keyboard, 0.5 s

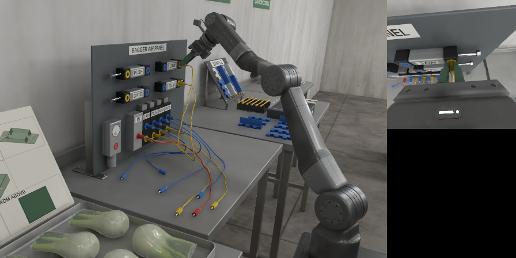R -25 193 1578, -65 70 30, 42 -1 91, 12. Base. Camera 538, 2 29 96, 100 -6 0

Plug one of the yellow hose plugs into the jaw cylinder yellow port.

> r1 z33
